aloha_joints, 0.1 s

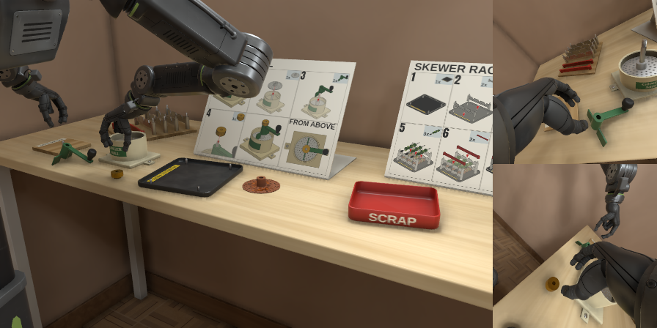R joints 38 45 -74 113 65 -40 -23, 375 -37 88, 2 14 -99, 19 97 14, 39, tips 12 14 104, 20 65 105, 5 65 105, -8 34 55, -18 33 50. L joints 44 62 -75 117 28 -49 74, 469 198 116, -1 -21 -98, -100 2 0, 34, tips 13 -16 105, 20 -62 105, 6 -62 105, -8 -34 56, -18 -33 50. Torso joints 906. Base. Camera -611 -636 417, 91 25 -33, 25 -97 -3
[0.764, 1.077, -1.305, 2.040, 0.483, -0.861, 1.285, 0.42, 0.013, -0.016, 0.105, 0.020, -0.062, 0.105, 0.006, -0.062, 0.105, -0.008, -0.034, 0.056, -0.018, -0.033, 0.050, 0.664, 0.789, -1.292, 1.966, 1.134, -0.692, -0.397, 0.48, 0.012, 0.014, 0.104, 0.020, 0.065, 0.105, 0.005, 0.065, 0.105, -0.008, 0.034, 0.055, -0.018, 0.033, 0.050, 0.906, 0.000, 0.000, 0.000]

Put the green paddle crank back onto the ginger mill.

[0.736, 1.050, -1.312, 2.011, 0.433, -0.851, 1.303, 0.42, 0.012, -0.016, 0.105, 0.020, -0.062, 0.105, 0.006, -0.062, 0.105, -0.008, -0.034, 0.056, -0.018, -0.033, 0.050, 0.664, 0.789, -1.291, 1.966, 1.135, -0.692, -0.396, 0.48, 0.012, 0.014, 0.104, 0.020, 0.065, 0.105, 0.005, 0.065, 0.105, -0.008, 0.034, 0.054, -0.017, 0.033, 0.050, 0.906, 0.000, 0.000, 0.000]
